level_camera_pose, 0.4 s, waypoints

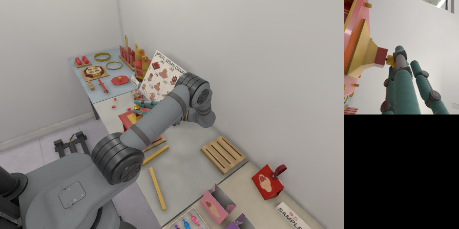R -126 521 581, -98 0 18, -16 -50 -85, 33. Base. Camera 1505, 4 70 72, 100 -5 0
R469630395402500518484450415033 B500500500

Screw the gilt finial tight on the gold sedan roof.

R469631395402501518484451414046
